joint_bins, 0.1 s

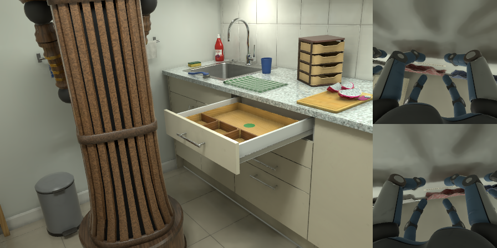R joints -30 25 63 44 -58 87 -17, 779 -148 980, 62 37 69, -75 52 40, 71, tips 0 -45 179, 46 0 179, 0 46 179, -46 0 179. L joints -9 13 -21 52 -156 -74 100, 733 33 978, 72 -3 69, 42 82 -40, 72, tips 0 46 179, 46 0 179, 0 -46 179, -46 0 179. Torso joints 455. Base. Camera -1593 83 1413, 90 -26 -35, -31 -95 -8

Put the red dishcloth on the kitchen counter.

125 127 129 133 130 125 130 82 128 130 128 126 128 128 128 126 128 130 128 128 129 127 128 132 127 131 127 81 128 126 128 126 128 128 128 130 128 130 128 128 128 128 128 128
